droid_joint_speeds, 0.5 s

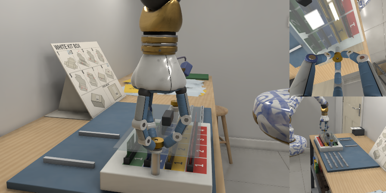R joints -42 42 2 88 -2 51 -80, 439 362 121, 0 0 -100, -58 82 0, 21, tips 0 -18 146, 16 9 145, -16 10 146. Torso joints 521. Base. Camera 360 818 298, 21 -95 -21, -97 -22 2

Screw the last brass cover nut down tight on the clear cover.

[-0.35, 0.03, -0.52, 0.00, 0.46, 0.03, 1.86, 0.96, 0.000, 0.000, 0.000, 0.000, 0.000, 0.000, 0.002, -0.002, 0.000, 0.001, 0.000, 0.000, 0.000]
